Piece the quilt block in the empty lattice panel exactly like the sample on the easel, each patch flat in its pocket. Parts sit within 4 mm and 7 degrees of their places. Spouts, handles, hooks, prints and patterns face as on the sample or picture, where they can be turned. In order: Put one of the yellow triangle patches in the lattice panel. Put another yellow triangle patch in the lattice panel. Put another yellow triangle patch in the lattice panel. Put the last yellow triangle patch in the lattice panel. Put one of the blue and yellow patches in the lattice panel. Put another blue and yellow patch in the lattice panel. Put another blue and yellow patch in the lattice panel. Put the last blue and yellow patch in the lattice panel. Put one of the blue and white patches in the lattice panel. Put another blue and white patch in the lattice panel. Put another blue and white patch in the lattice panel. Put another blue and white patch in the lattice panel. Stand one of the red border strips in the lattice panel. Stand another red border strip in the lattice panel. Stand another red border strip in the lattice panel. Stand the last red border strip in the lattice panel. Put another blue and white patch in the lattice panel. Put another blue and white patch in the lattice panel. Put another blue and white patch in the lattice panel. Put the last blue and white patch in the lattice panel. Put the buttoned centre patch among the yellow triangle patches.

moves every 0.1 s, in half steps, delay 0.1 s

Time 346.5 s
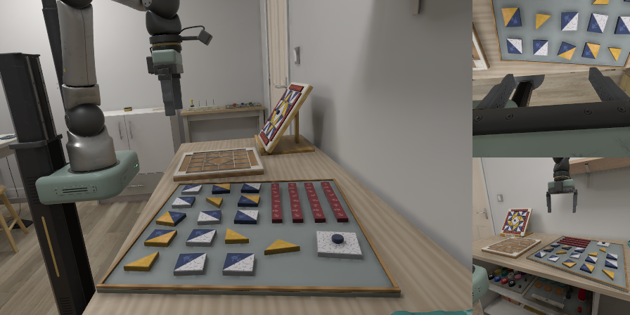C516 R465522428500600500504500400110e397440483

hold
R507502506
R520504515
R537504527
R551506538
R558508544
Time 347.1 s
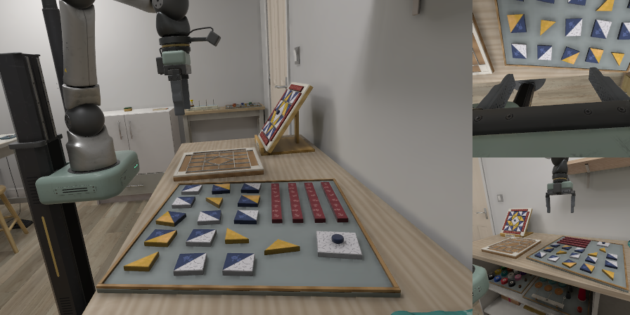C516 R471523433500600500504500400110e399440482

R560508545
R551506538
R537504527
R520502515
R508500507
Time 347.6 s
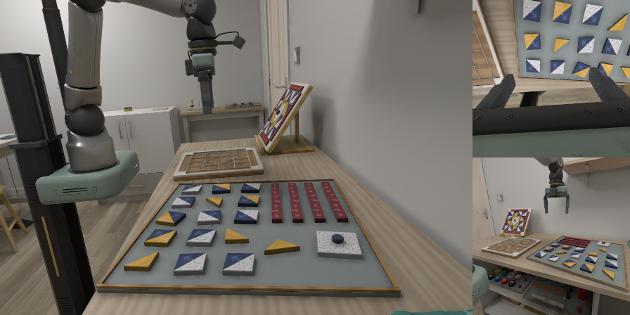C516 R484525443500600500504500400110e406442482

R501500502
hold
R499500498500500500460
R502510486500506500460
R506524464500516500460
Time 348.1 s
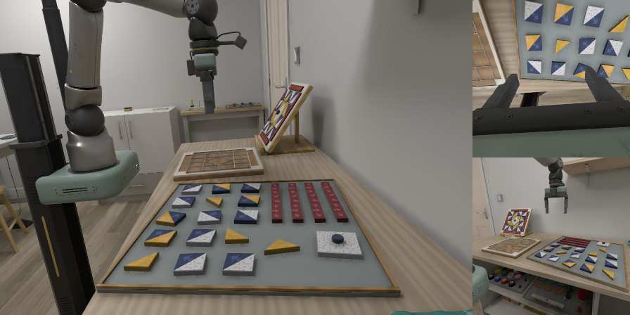C516 R485525443500600500503500400083e406443482

R510544445500524500475
R511560433500530500500
R512570426500532500500
R513572424500532500500
R513570422499532498500
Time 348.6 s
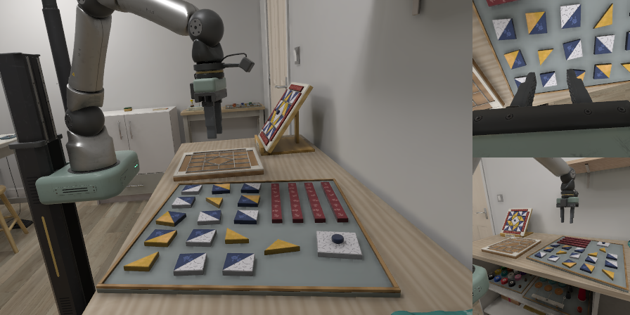C516 R488540426500600500477500403045e415449473

R513570424499532498500
R512570424500532500500
R513572424500534500500
R512572424499534498500
R512570424497532499500
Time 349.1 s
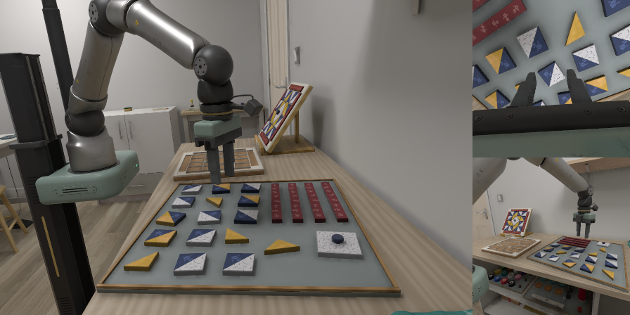C516 R491560404500600501448500415045e427463459

R512566431498532501500
R512560440500532500500
R507548457499526498500
R503534479499518498500
R501520493
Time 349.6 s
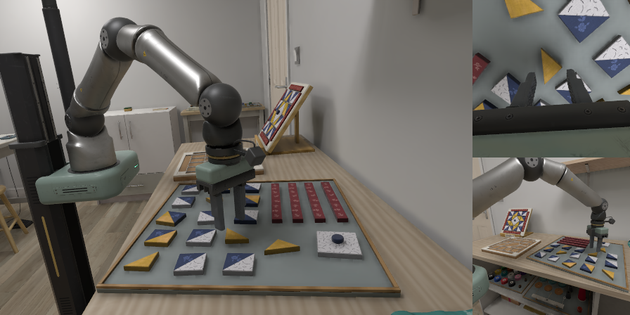C516 R494576389500600500426500432045e436479448

R501508497500502500500
hold
hold
R500502500
R498516501
R498532501
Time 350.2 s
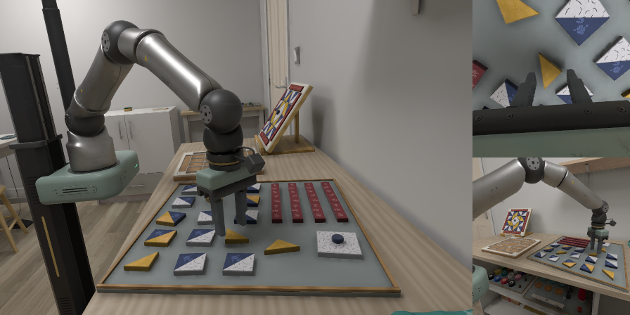C516 R494578388500600500425500434045e437481447

R500530500
R500516500
R501506502
hold
hold
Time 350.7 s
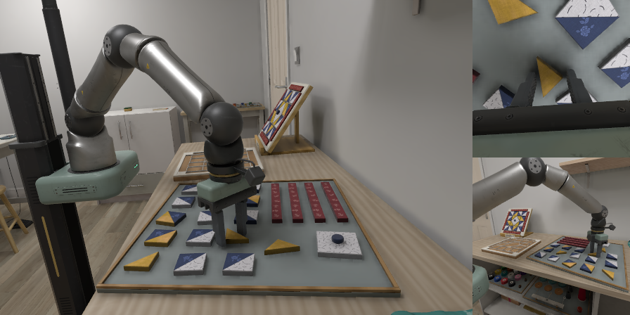C516 R494583388500600500425500434045e438484446

R498500501498498501487
hold
R500500500500500500500
hold
R500496500
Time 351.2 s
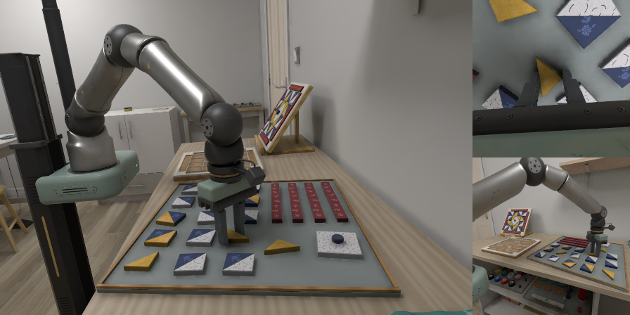C516 R494583389500600500425500434033e438483446

R501480502
R499462507
R495452528
R492452554500498500500
R487458578
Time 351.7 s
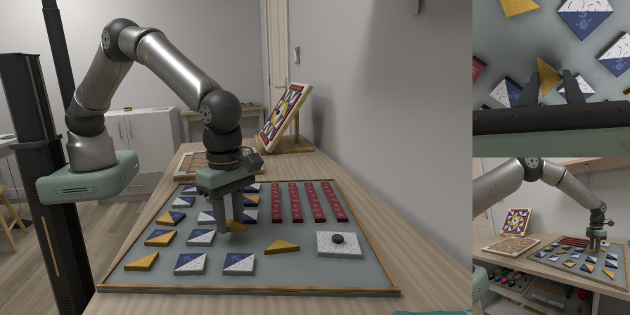C516 R493576391500600500425500434033e436478449

R483470593500498500500
R482484600e473442552
R481494603501498502500
R481500603
R484500604500498500500
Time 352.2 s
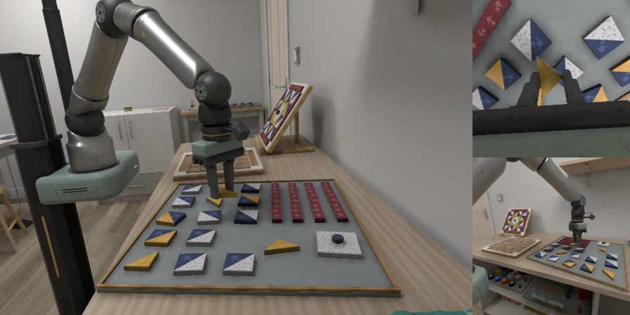C516 R489570416500600500427500432033e429461464

R483500602
R483500602502498499500
R483500602
R483498602501498502500
R483500602
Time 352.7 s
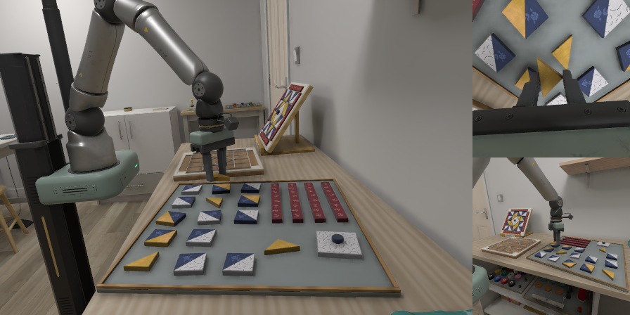C516 R484570445501600500428500431033e424452478

R483500602500498500500
R481500603
R482500605500498500500
R483500602503496501500
R483500602
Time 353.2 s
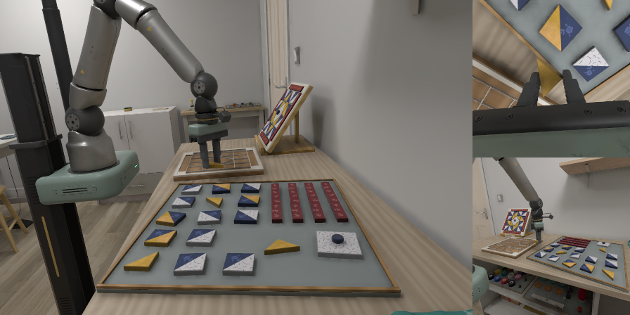C516 R479570474500600499429500430033e418446491

R483500602500498500500
R482500605
R481502603500498500500
R483506598
R487520583503498501500
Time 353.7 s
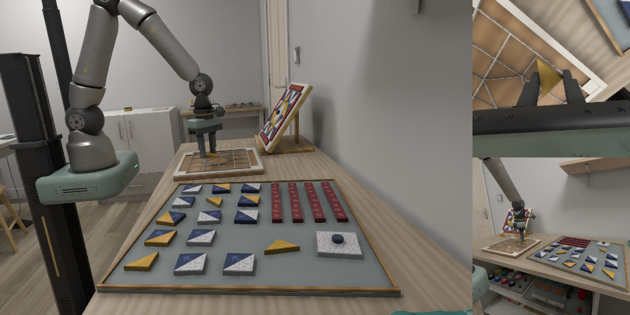C516 R474570503500600499430500428034e414443502

R489534562
R494534536500498500500
R497528517
R500516504
hold
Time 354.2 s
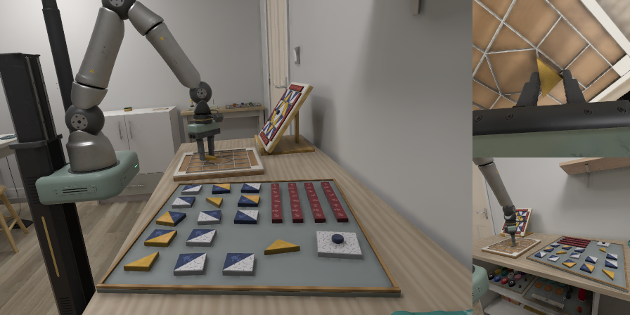C516 R471577518500600500432500427033e418446507

hold
R497502499500502500500
R497508499
R498512501
R500514500
